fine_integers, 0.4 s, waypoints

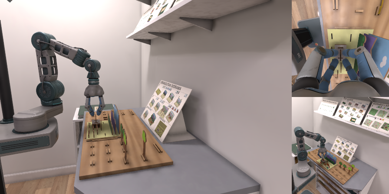R 377 -4 111, 0 -5 -100, 59 -81 4, 25, tips 0 -22 157, 22 0 157, 0 22 157, -22 0 157. Base. Camera 201 -1030 410, 42 88 -20, 90 -43 1
37662,-439,11104,29476,9536,-293,2467,0,-2167,15720,2178,0,15707,0,2200,15746,-2162,0,15741,0,0,0

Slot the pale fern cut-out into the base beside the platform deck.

39420,14803,12599,28545,9219,-1088,2817,0,-2368,15720,2380,0,15708,0,2399,15746,-2361,0,15741,0,0,-4
